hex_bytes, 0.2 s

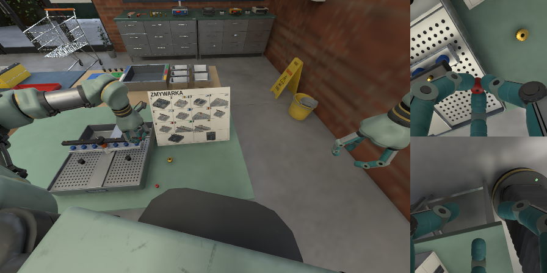R 451 367 227, 0 100 0, -66 0 -75, 48, tips 0 -32 147, 28 16 147, -28 16 147. L -288 473 375, 1 100 1, 99 -1 11, 9, tips 0 11 146, 12 -7 146, -11 -6 146. Base. Camera 654, 0 78 63, 100 0 0

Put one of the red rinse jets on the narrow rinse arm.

7FC8027FF800800800A8D8008008008008008008008008008876D67AD81780182AFFF800800800800800800800800800800800800
